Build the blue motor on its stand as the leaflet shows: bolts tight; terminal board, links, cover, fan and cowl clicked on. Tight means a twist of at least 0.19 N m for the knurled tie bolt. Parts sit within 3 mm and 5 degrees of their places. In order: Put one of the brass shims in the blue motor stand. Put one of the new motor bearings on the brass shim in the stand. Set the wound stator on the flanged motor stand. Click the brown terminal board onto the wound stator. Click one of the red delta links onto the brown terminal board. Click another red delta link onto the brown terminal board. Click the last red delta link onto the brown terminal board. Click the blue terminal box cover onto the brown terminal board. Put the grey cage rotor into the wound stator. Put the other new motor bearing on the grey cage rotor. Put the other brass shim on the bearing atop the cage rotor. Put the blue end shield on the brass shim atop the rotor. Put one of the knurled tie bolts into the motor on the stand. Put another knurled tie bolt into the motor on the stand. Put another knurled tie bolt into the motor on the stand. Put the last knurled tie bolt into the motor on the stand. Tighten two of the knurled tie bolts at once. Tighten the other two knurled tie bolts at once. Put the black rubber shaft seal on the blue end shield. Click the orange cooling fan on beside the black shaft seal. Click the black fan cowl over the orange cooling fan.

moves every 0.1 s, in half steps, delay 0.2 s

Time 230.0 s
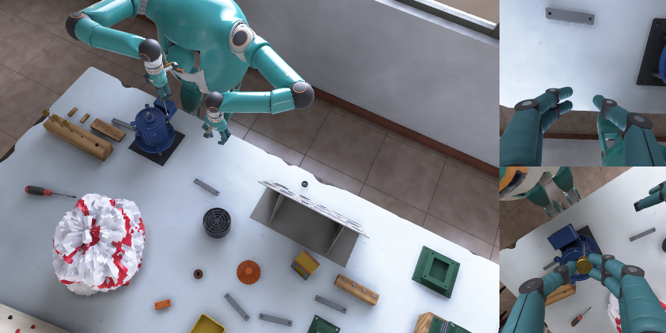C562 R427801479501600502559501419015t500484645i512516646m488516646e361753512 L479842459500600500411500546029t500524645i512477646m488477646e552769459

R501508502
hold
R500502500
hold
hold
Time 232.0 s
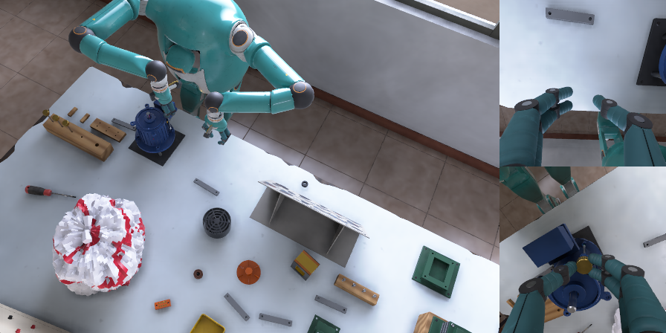C562 R428826479500600501559501419015t500484645i512516646m488515646e359766510 L479842459500600500411500546029t500524645i512477646m488477646e552769459

R501502497504500498500
R501504497
R500506500
R500506500
R500504500
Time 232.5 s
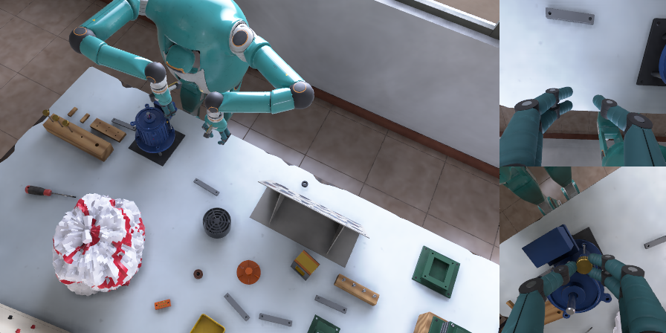C562 R428827479502600503559502420015t500484645i512516646m488515646e360767509 L479843459500600500411500546029t500524645i512477646m488477646e552769459

R500504500
R500504500
R500504500
R501504502i500490497
R500500500
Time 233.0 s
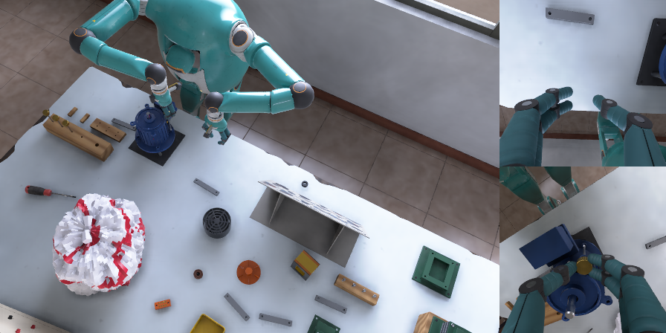C562 R428828479501600503559501419015t500483645i512515646m488516646e359768509 L479842459500600500411500546029t500524645i512477646m488477646e552769459

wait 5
R501498502t500511496i500491497m500491497
Rt500505498i500496499m500496499
Rt500499500i500501500m500501500
Rt500498500i500502500m500502500
R500498500t500497500i500503500m500503500
Rt500496500i500504500m500503500
Rt500495500i500506500m500506500
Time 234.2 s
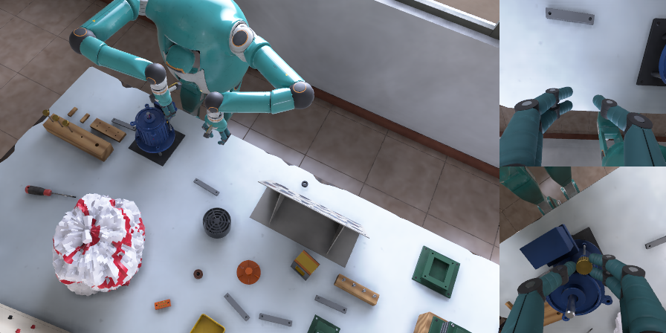C562 R428828479502600503559501419019t500481645i512517647m488518646e359768509 L479842459500600500411500546029t500524645i512477646m488477646e552769459

Rm500504500
Rt500497500
R500498500
R500488500
R500474500500504500500
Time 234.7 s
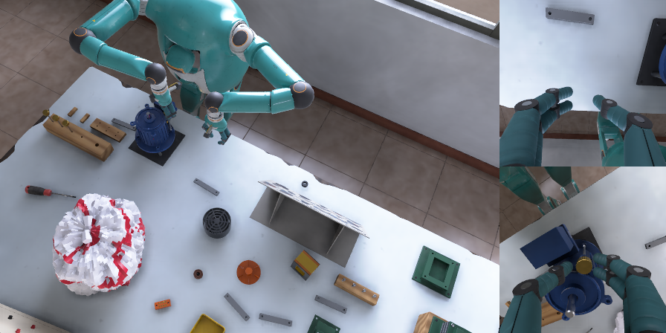C562 R428828479501600503559502420030t500476645i512523647m488523646e359768509 L479842459500600500411500546029t500524645i512477646m488477646e552769459

R497458499501518502500
R493448499501534502500t500498500i500502500m500503500
R478450498501552502500
R462464497501564502500
R451478496499570503500
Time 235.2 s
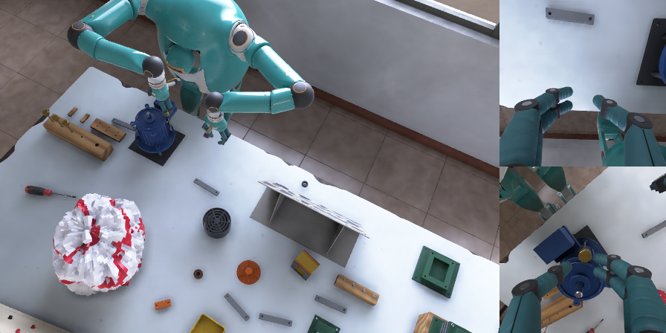C562 R426818479501600503544502410032t500475645i512524647m488524646e359763510 L479842459500600500411500546029t500524645i512477646m488477646e552769459

R443490498499570503500
R440496497501570502500e463484533
R440500497501570502500
R439502496499570503500
R438508498502570504500
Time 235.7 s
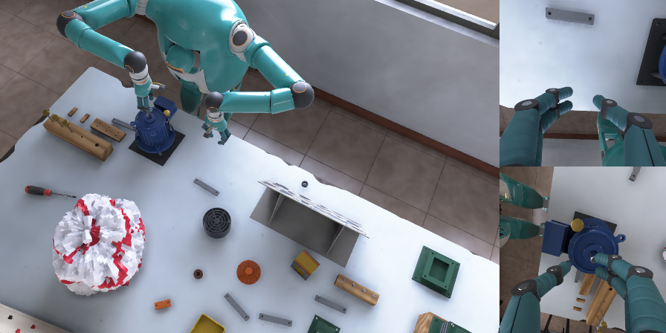C562 R412813478501600503479503402035t500474645i512525647m488526646e350758518 L479842459500600500411500546029t500524645i512477646m488477646e552769459

R438508498502570504500
R440508497499568503500
R440512497499568503500
R440514497499570503500e474496532
R439516496499570503500e477496530
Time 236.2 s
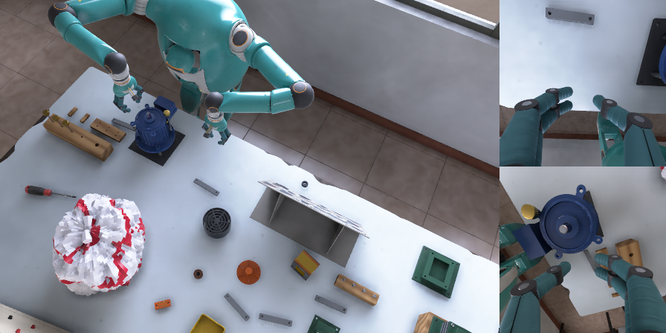C562 R395815478501600502423502436035t500474645i512525647m488526646e341757527 L479842459500600500411500546029t500524645i512477646m488477646e552769459

R442516496501570502500e479500529
R442516496501570502500
R440518497499570503500
R440520497499570503500
R442518496499570503500
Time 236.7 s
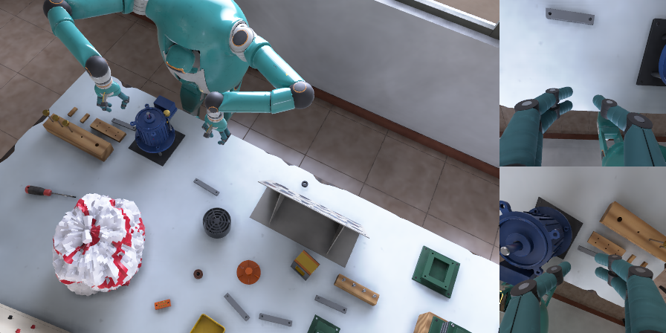C562 R378820477501600502400501498035t500474645i512525647m488526646e335757535 L479842459500600500411500546029t500524645i512477646m488477646e552769459

R442518496499570503500
R440518497499568503500
R440520497498568501500e489500522
R443520498498570501500
R442518496499570503500
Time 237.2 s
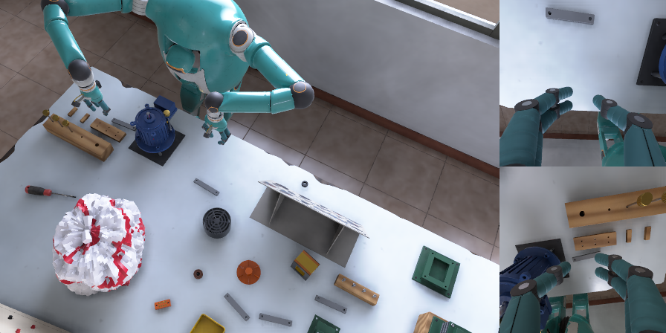C562 R362825476501600501420500561035t500474645i512525647m488526646e330759542 L479842459500600500411500546029t500524645i512477646m488477646e552769459

R440520497501570502500
R440518497500570500500
R442518496498570501500
R442520496499570503500
R440518497499570503500
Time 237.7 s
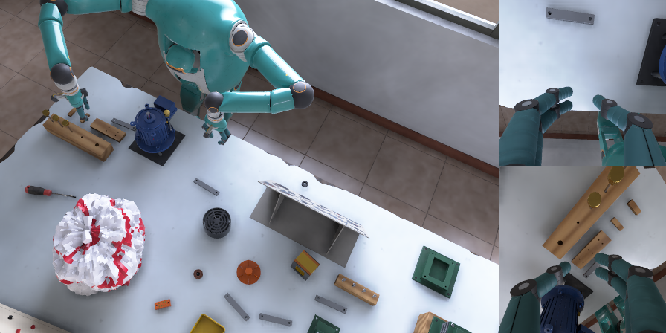C562 R346830475501600501476500597035t500474645i512525647m488526646e328760546 L479843459500600500411500546029t500524645i512477646m488477646e552769459

R440518497499570503500e497502504
R443518498499568503500
R444518497498566501500
R449516497500560500500
R461512498500546500500
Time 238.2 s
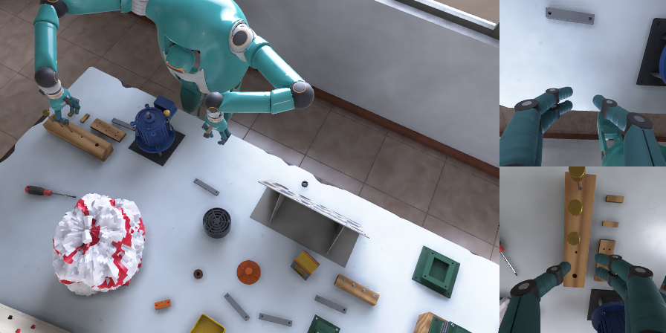C562 R329835475500600500541500591035t500474645i512525647m488526646e327762548 L479843459500600500411500546029t500524645i512477646m488477646e552769459

R477508499499528503500
R489504501499514503500
R497500499500504500500
R500500500
hold
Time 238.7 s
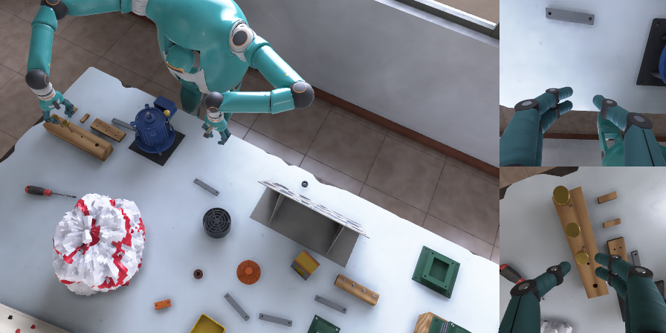C562 R322838475500600500567500574035t500474645i512525647m488526646e326764548 L479842459500600500411500546029t500524645i512477646m488477646e552769459

R500502500
R501508497
R500518496500498500500
R499528494
R497532495
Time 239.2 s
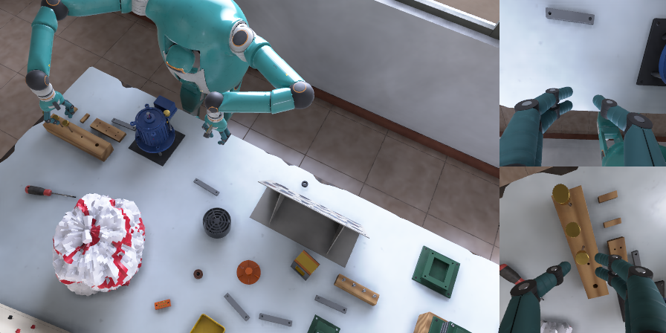C562 R322839474500600500566500575035t500474645i512525647m488526646e326765547 L479842459500600500411500546029t500524645i512477646m488477646e552769459

R499528498
R500520500
R500510500
hold
hold
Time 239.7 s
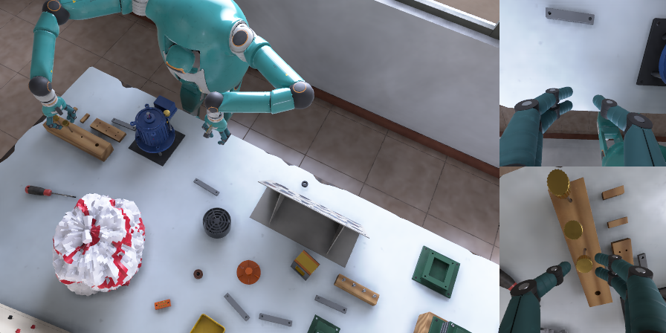C562 R321846473500600500566500575035t500474645i512525647m488526646e327769545 L479842459500600500411500546029t500524645i512477646m488477646e552769459

Rt500505500i500495500m500496500
Rt500512500i500488500m500489500
Ri500488500
Rt500505500i500495500m500489500
Rt500499500i500501499m500496500
Rt500502499i500497499m500501500
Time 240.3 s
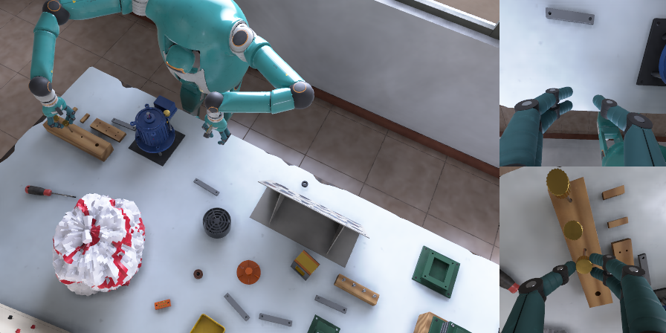C562 R321846473500600500566500575018t500482646i512518647m488517646e327769545 L479842459500600500411500546029t500524645i512477646m488477646e552769459

Rt500509497i500492498m500498499
Rt500514495i500489497m500494497
Rm500493497
Rt500511496m500493497
hold
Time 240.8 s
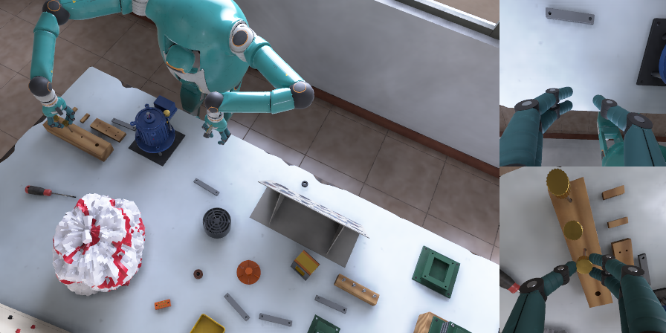C562 R321846473500600500566500575016t500484645i512517647m488516646e327769545 L479842459500600500411500546029t500524645i512477646m488477646e552769459

Rt500511496m500493498
Ri500489497
Ri500489496
Rt500512495i500488496m500492497
R500498500
R500488500
R500474500t500513495
R502456499501500502500i500487495m500492497
R502440499
R499432498500496500500t500515494i500486495m500490497
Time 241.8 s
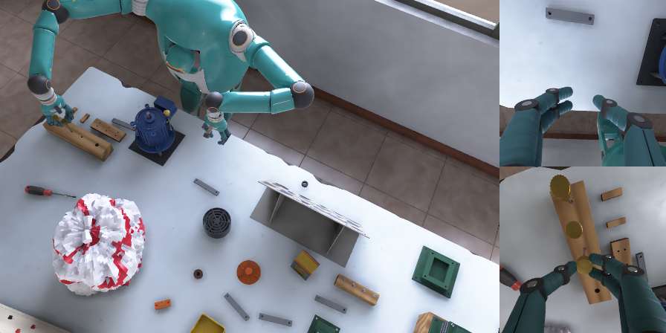C562 R321842473500600500566500575015t500484645i512517647m488515646e327768546 L479842459500600500411500546029t500524645i512477646m488477646e552769459

R497428499502490499500
R500416500502478499500e508460503
R508404498500466500500
R530402498500456500500
R559414496500452500500
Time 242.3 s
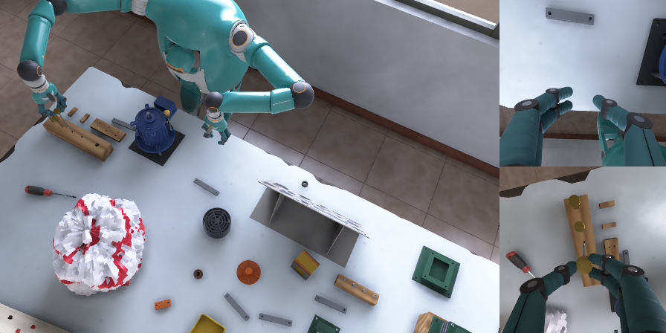C562 R322821473500600500556500583015t500484645i512517647m488515646e328759547 L479842459500600500411500546029t500524645i512477646m488477646e552769459

R584432493500450500500
R601452490502452499500
R611466492502456499500
R611470492500458500500
R611472492500456500500e526478471
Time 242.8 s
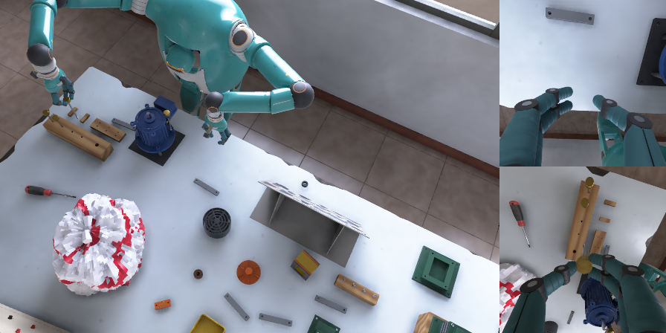C562 R342802472499600500514500599015t500484645i512517647m488515646e331750546 L479843459500600500411500546029t500524645i512477646m488477646e552769459

R612474494499456498500e531478464
R613474491501458497500e534480462
R611472492500458500500
R611476492500458500500
R603482494499458498500
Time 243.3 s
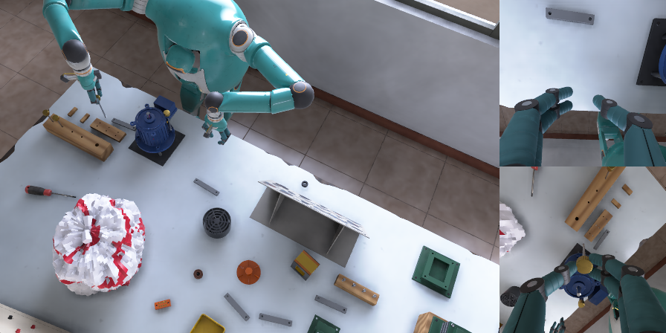C562 R373795469499600499473500596015t500484645i512517647m488515646e339744537 L479843459500600500411500546029t500524645i512477646m488477646e552769459

R579504495501460497500
R550524497502468499500
R523530497500482500500
R506524499
R500512500499498498500
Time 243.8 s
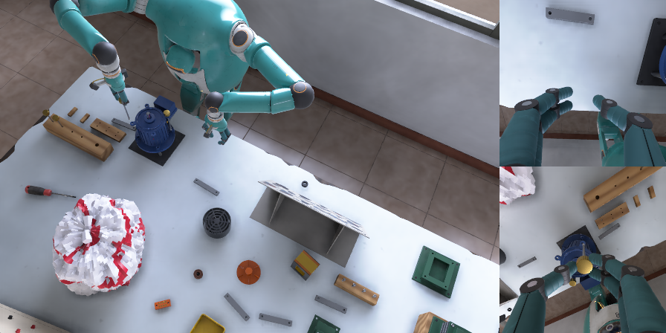C562 R395795468499600500442500581015t500484645i512517647m488515646e348743526 L479843459500600500411500546029t500524645i512477646m488477646e552769459

hold
hold
R498502501
R498506501
R498508501502502499500
R498510501501502497500
